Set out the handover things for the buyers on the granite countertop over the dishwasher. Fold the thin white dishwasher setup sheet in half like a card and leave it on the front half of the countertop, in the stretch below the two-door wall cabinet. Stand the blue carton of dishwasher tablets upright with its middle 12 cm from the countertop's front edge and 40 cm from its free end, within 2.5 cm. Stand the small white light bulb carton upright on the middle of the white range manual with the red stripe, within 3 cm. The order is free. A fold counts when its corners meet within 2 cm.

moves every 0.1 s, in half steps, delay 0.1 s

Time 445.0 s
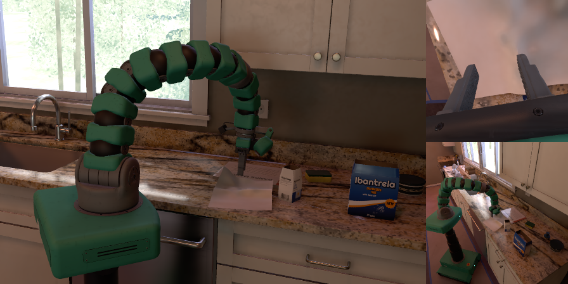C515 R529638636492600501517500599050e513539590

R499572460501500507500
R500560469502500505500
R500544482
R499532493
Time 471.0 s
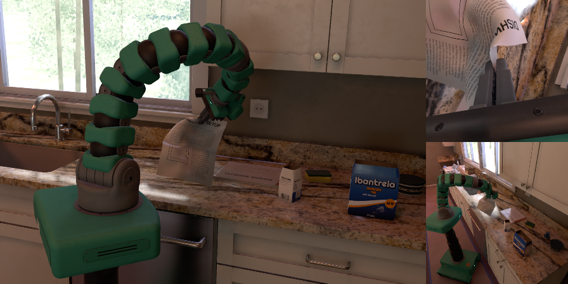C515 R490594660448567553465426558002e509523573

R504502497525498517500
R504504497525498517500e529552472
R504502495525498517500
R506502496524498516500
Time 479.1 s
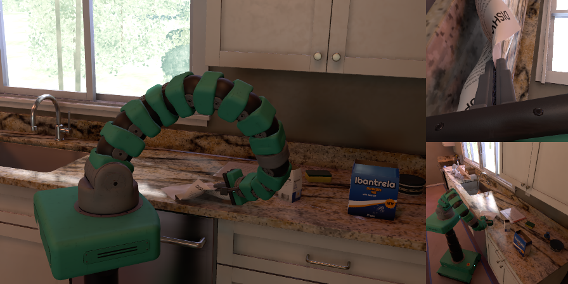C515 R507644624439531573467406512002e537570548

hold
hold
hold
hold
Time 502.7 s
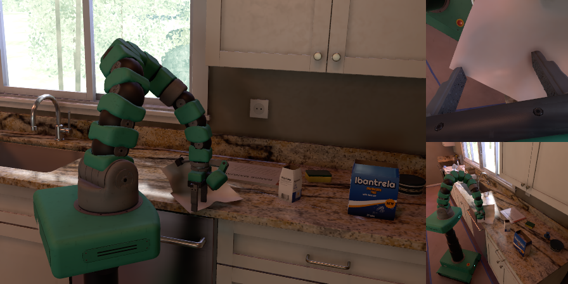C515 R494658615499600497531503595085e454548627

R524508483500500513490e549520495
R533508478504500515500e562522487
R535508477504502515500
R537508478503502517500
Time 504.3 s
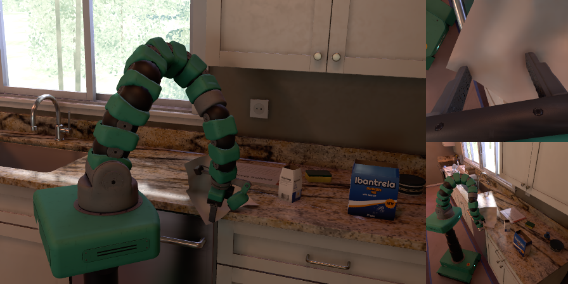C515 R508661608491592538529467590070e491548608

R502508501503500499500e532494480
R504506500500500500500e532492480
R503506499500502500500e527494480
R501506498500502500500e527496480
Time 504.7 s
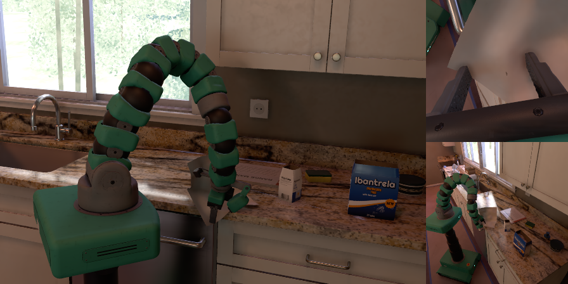C515 R508661608492590542529461588071e498547602

R503506499500502500500e539490465
R507508499501502498500e558484439
R510508498501502498500e568486419
R506508496498502499500e565492407
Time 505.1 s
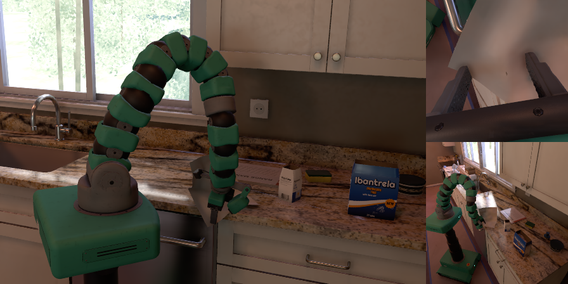C515 R508662608493589545529458586070e508543589

R502508496500502500500e559502400
R497508496499500502500e550514395
R497508496501498503500e540522413
R497510496505498503500e529528439
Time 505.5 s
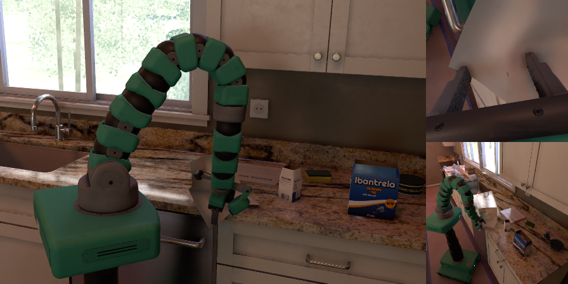C515 R508662609493588548528456585071e518545568

R500510496e517522468
hold
R499508497496500503496
R499508497496500503509
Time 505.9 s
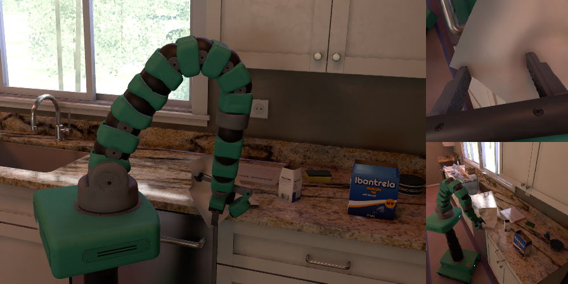C515 R508662609492586551528452584069e520547563

hold
hold
hold
hold
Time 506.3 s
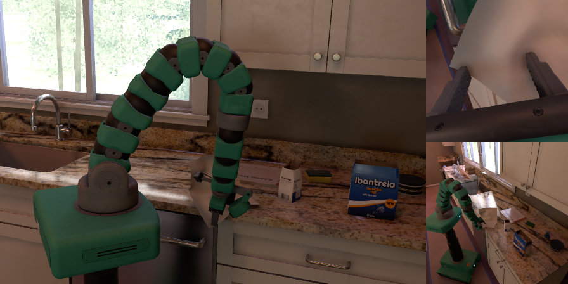C515 R508662608492586551527452584072e520547562

R500498500500500500500
hold
hold
hold
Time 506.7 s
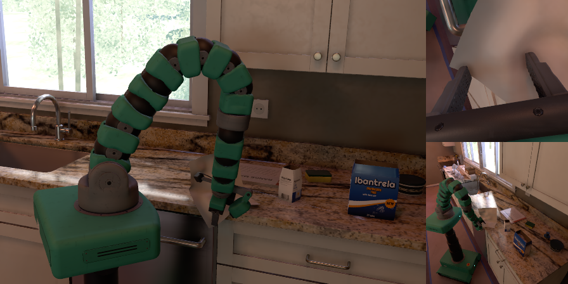C515 R508662608492585552527452583071e520547562

hold
hold
hold
hold
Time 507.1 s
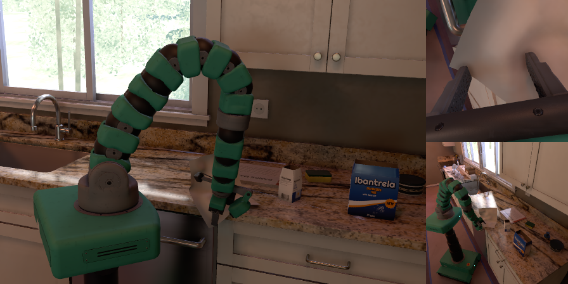C515 R508662608492585551527452583071e520547562

hold
hold
hold
hold
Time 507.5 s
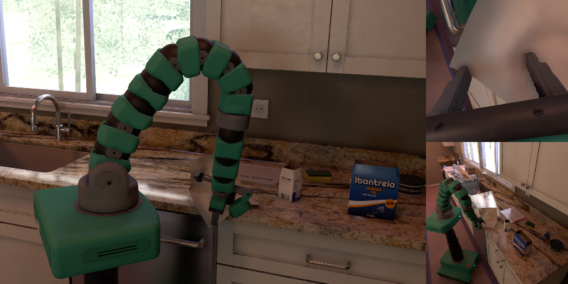C515 R508662608492585551527452583071e520547562

hold
hold
R498500499493500501500e492492531
R497500501488502501500e484484557
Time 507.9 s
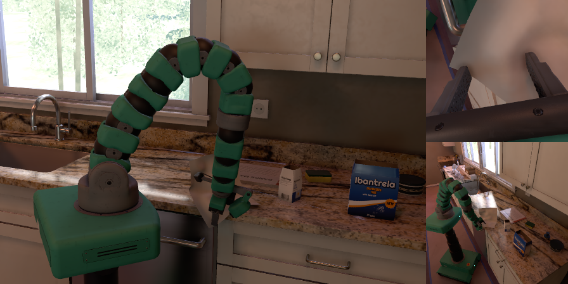C515 R508662608492586550528454584071e519546565

R496500500483502503500e485482544
R496502498478502505500e490486535
R496500498477500507500e483482558
R496500498477500507500
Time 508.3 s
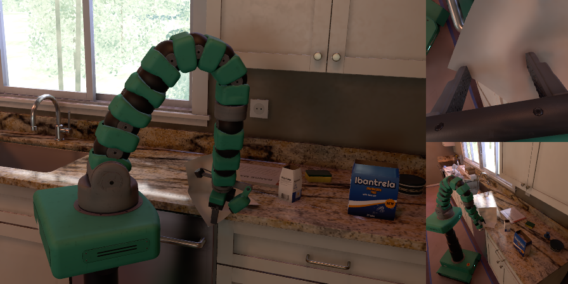C515 R508661608490592539529465589071e516541574

R494498499474500508500e451482621
R493498501474498508500
R493498501474498508500e443500610
R493500501476500508500
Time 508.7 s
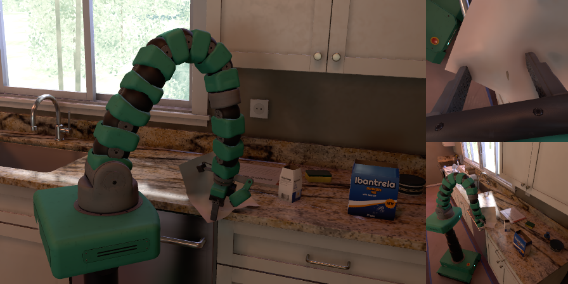C515 R508660608486596523530482593071e504537596

R494500499474500508500
R492500503475500506500
R490502515478498505500
R491504524484496501500
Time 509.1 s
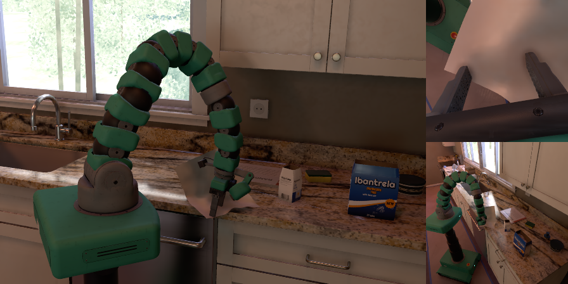C515 R508658609484598508531497595070e492540612

R490506540488494497500
R490506548492494494500
R489508555495494493500
R489508550496494494500
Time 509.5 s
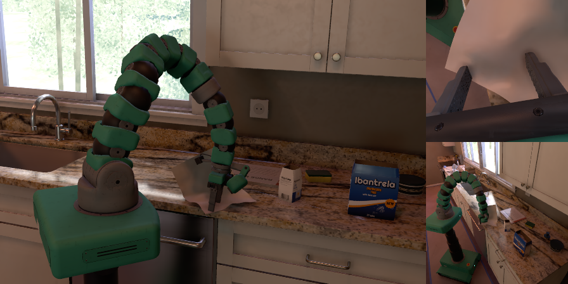C515 R506658619489599503527500596070e481541621

R492508545496496494500
R493508537496496494500
R495508520
R497508507
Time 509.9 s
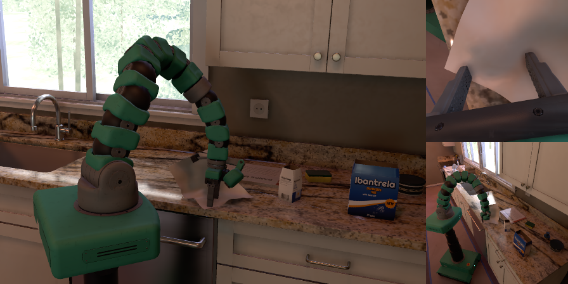C515 R505658626494600501525501597070e475543626

hold
hold
hold
R499492502e489506504
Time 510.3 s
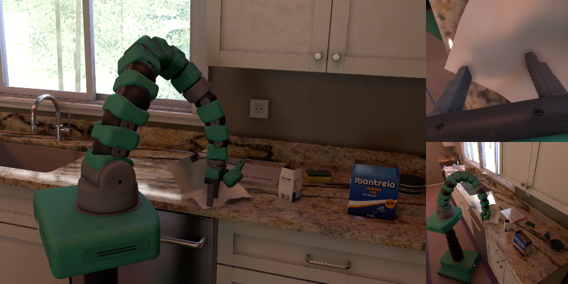C515 R505658626494600501525500597070e475543626

R500474500
R499454497
R499440497500498500500
R500434500502496501500
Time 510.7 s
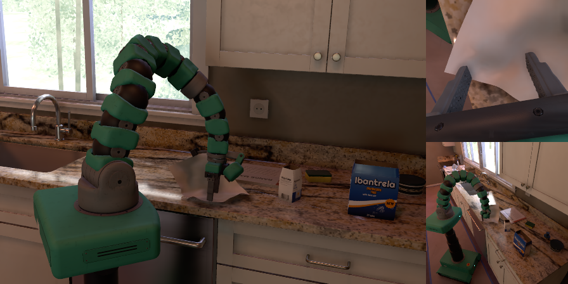C515 R506650626494600501524501597070e469538624

R499430502502492501500
R504430506504482502500
R504432511504476502500
R505438513506472501500e489468486
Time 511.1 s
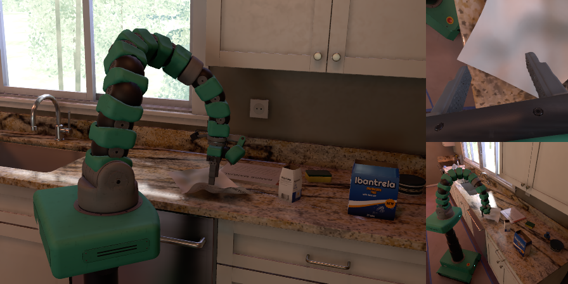C515 R506635628493600503513498599070e465529621

R506442516506470501500e495470487
R505444518507470503500e502470486
R507444519508470502500
R504444515508470502500
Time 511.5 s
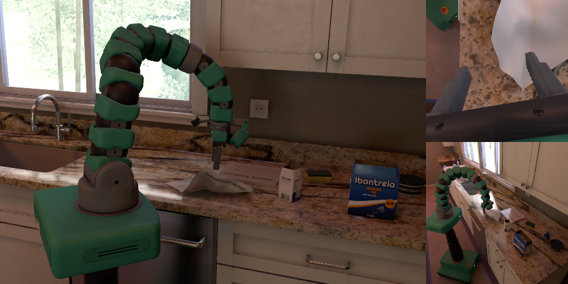C515 R507623632492599506490493599070e464523618

R504446515508470502500
R505450518506472501500
R505456513506476501500
R502466510505482503500
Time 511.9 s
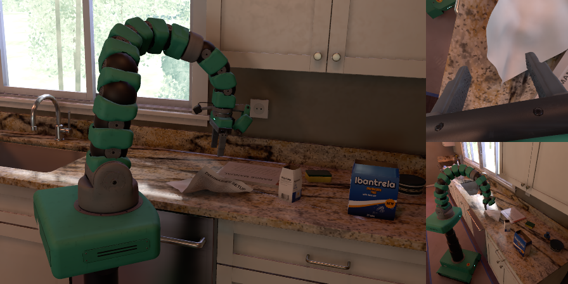C515 R508612635490599509470489595070e465516615

R502476505504488502500
R502486505502494501500
hold
hold
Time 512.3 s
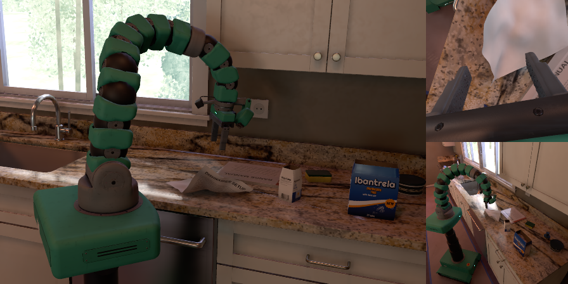C515 R509609636489599510465487593070e466514614

hold
R497500501501494498470
R496502503501486498500
R497504505499478497500
R497506507499472497500
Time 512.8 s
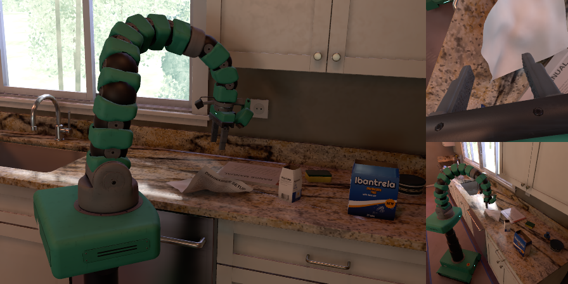C515 R508610637489599509458487590040e466514615

R496508509502468496500
R495508506502466496500
R494508508500464496500e494510513
R495508511500464496500
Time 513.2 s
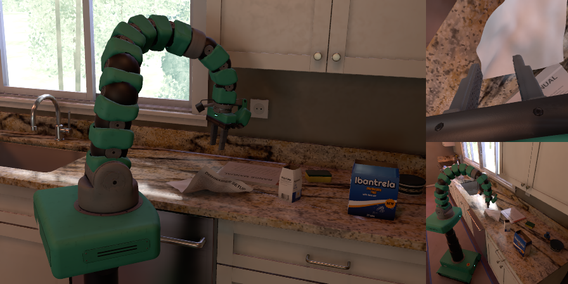C515 R508612639489599507437488577040e466516617

R496508509502464496500
R494508508502464496500
R494508508500464496500
R496508509500462496500
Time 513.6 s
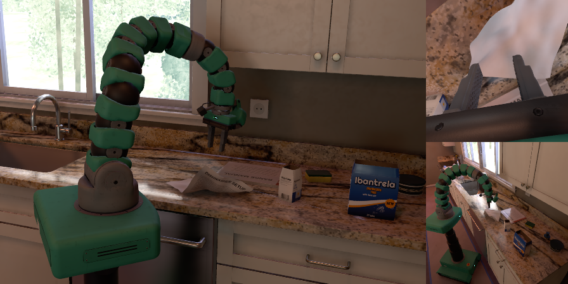C515 R507615641491600504418490556040e465517619

R497510510502462496500
R496510509502464496500
R496508509500464496500
R496508509500464496500
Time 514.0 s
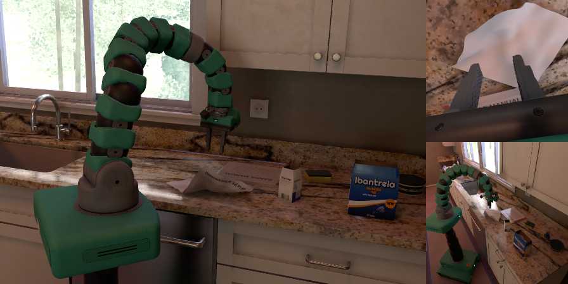C515 R506617643493600502405493531040e465518620

R495510511500464496500
R496508509502464496500
R496508509502464496500e494508508
R496508509500464496500
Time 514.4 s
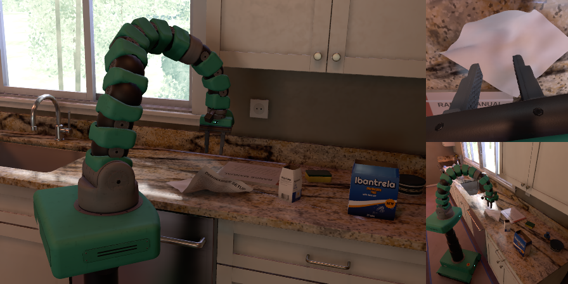C515 R505619645495600501400495507040e464518622

R495508511500464496500
R497508512502464496500
R497514512502462496500
R496522509500462496500
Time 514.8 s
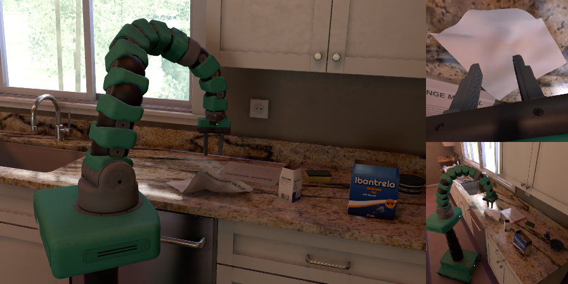C515 R505622648498600500403498476040e463520624

R494546508502464496500
R494572508501466498500
R495590506500470500500
R495596506503474499500e526558530
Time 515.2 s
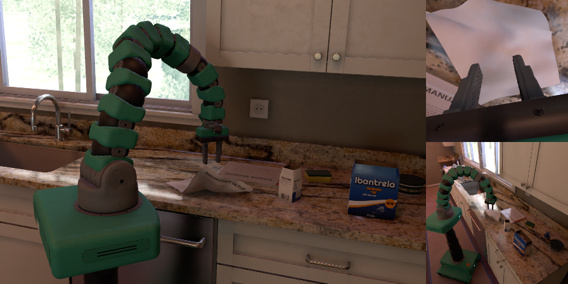C515 R504635649500600499413500451040e467528629

R494588499503484499500
R498576499
R500554500
R497540501
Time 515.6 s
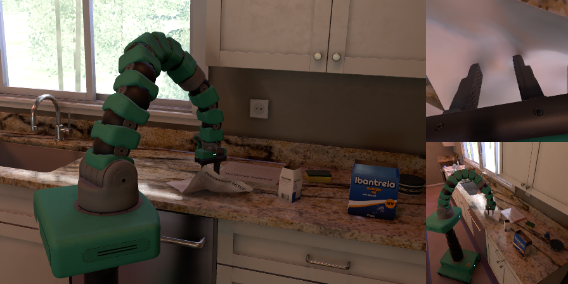C515 R503653649500600500418500442040e472539634

R499526502
R500522500501500498497
R500514500500500500490
R498506499500500500497
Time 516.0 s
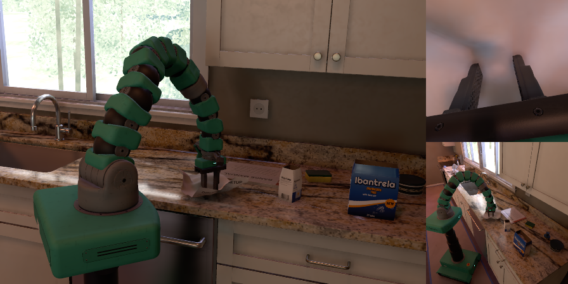C515 R503658650500600500418500442040e474541635

R500506500
R500506500501502498509
hold
R499506497500500500500
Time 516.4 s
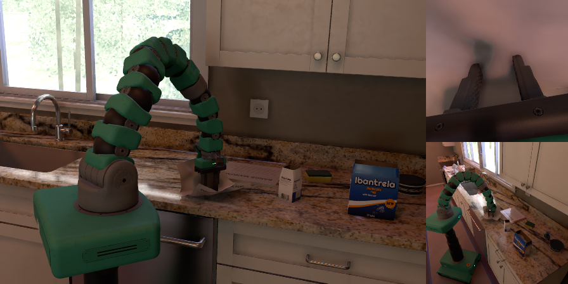C515 R503658650501600500418501443040e473541635

hold
hold
hold
hold
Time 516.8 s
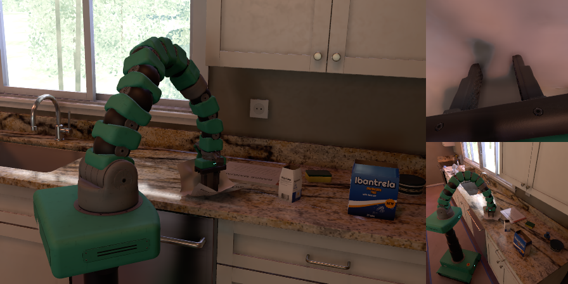C515 R503658650500600500418500442040e474541635

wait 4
R500492500
R500478500
R499462497
R501452498
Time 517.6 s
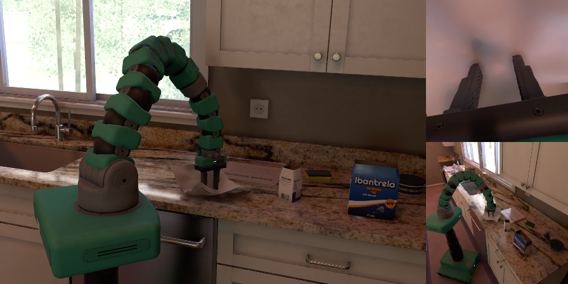C515 R503654649500600500418500442040e472538634

R504432497500502500500
R505416494
R504400491500504500500e470444470
R506394492500506500500
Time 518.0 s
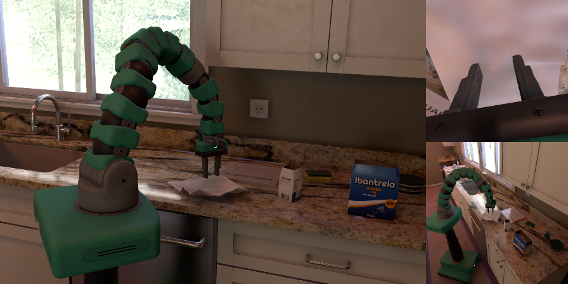C515 R504637649501600501417501444040e467527628

R508400488497514501500
R508414488497524501500
R506446492497532501500
R505472494499536502500
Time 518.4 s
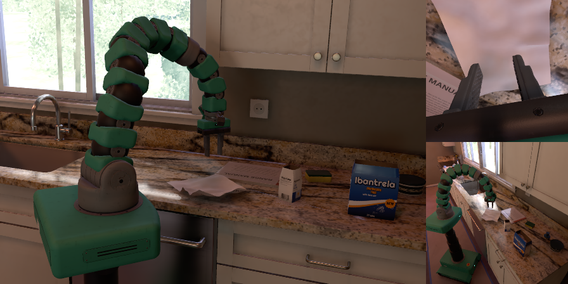C515 R505620647501600501411501455040e463519623

R506486496499538502500
R503488495499538502500
R503486495500538500500
R505486494500538500500
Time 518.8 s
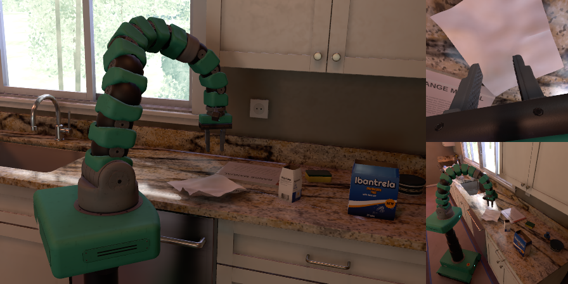C515 R507617646501600500401501485040e462517622

R505488494500538500500e494506499
R505488494498536499500
R503488495499536502500
R503488495499536502500
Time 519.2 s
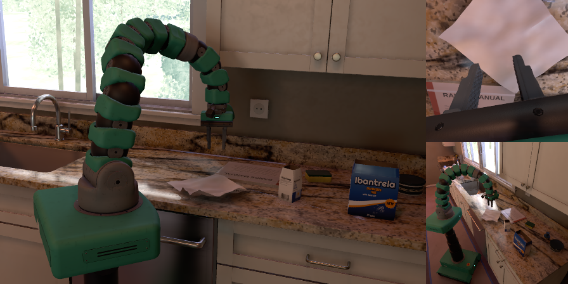C515 R508614645500600500401500513040e461518621

R504486495500538500500
R504486497500538500500
R503488495500536500500
R502492496500536500500
